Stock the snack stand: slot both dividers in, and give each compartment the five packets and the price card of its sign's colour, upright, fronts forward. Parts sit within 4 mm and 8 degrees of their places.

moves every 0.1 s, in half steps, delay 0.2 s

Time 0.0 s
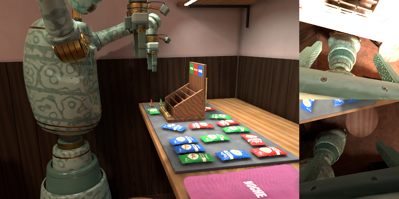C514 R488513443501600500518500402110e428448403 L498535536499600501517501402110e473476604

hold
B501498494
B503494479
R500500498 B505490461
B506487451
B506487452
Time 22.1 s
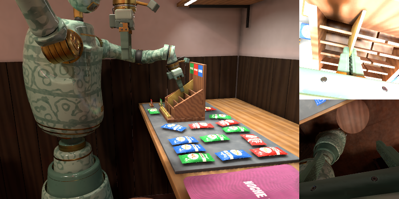C514 R480513424501600500502500400110e414448394 L538566557534594505515500401003e480522615

hold
hold
hold
L494486499
L490468499
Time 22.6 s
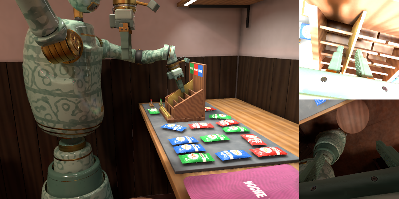C514 R480513424501600500502500400110e414448394 L538566558534594505515500401026e480522615

L488448502503500504500
L487436510507502507500
L495426535515504518500
L502422564522506531500
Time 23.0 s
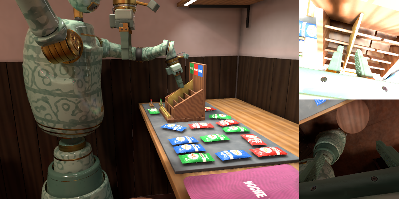C514 R480513424501600500502500400110e414448394 L537558558533594506515501401026e480518615

L512428589520508542500
L518442605510510543500
L525464614495508539500
L533484617486504530500
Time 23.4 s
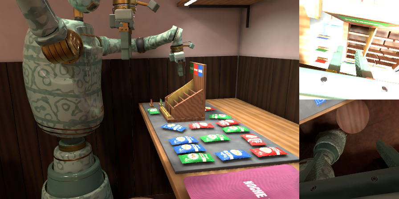C514 R480513424501600500502500400110e414448394 L538543572512598517508516402026e483504615

L543506611482500516500e502520500
L552524606484496504500
L560542601489492491500
L567552596493488481500
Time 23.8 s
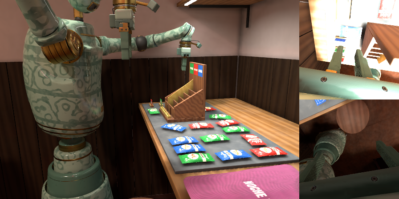C514 R480513424501600500502500400110e414448394 L545541595494600506503506400026e482501615

L565558582499486474500
L559556567503488473500
L542546545503492479500
L525534525502494488500
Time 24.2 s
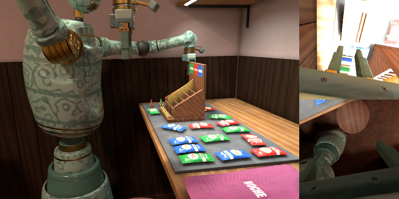C514 R480513424501600500502500400110e414448394 L559552614506600501511500401026e484508612

L513520510
L506508503501498496500
L502500500
hold
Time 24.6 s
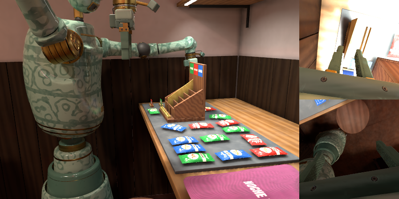C514 R480513424501600500502500400110e414448394 L564558619512599502515500401026e485511611

L498500500500500500508
L500510502
L502524502500500498500
L502542500
